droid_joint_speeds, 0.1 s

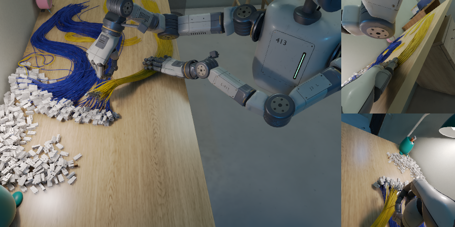R joints 63 59 -20 79 62 -94 -1, 504 -407 800, 0 0 -100, 100 4 0, 0, tips 18 38 106, 20 47 107, 6 45 63, -10 43 56, -22 42 51. L joints 69 -20 -88 78 53 -37 17, 274 -357 665, 3 -37 -93, -5 93 -38, 29, tips 56 -104 74, 27 -143 98, 4 -153 102, -18 -145 97, -40 -123 85. Torso joints 280. Camera 936 192 1418, -52 -42 -74, -63 78 0

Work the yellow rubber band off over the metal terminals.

[0.06, -0.11, -0.08, -0.15, -0.25, 0.25, 0.04, 1.00, 0.000, 0.000, 0.000, 0.000, 0.000, 0.000, 0.000, 0.000, 0.000, 0.000, 0.000, 0.000, 0.000, 0.000, 0.000, -0.01, 0.01, -0.01, -0.01, 0.01, 0.02, -0.02, 0.71, 0.000, 0.000, 0.000, 0.000, 0.000, 0.000, 0.000, 0.000, 0.000, 0.000, 0.000, 0.000, 0.006, 0.006, 0.011, 0.000]
